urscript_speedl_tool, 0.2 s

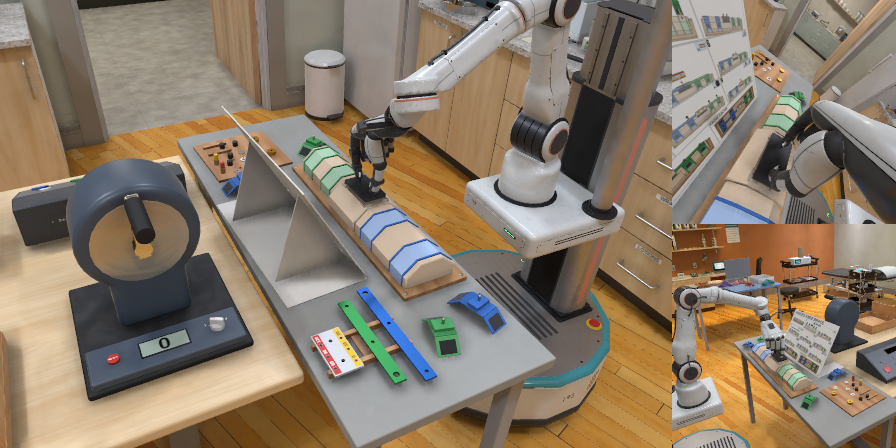R 86 716 1172, -1 100 -2, -44 1 90, 32, tips 21 31 177, 21 105 178, 9 64 89, -15 60 80, -31 60 72. Base. Camera 825, 1 59 81, 100 -2 0

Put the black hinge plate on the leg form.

speedl(in_tool([0.000, 0.008, 0.004, 0.00, 0.00, 0.00]), a=5)
rq_move(222)
set_thumb([0.000, 0.000, 0.000])
set_index([0.000, 0.000, 0.000])
set_middle([0.000, 0.000, 0.000])
set_ring([0.000, 0.000, 0.000])
set_little([0.000, 0.000, 0.000])
set_base([0.000, 0.000, 0.00])
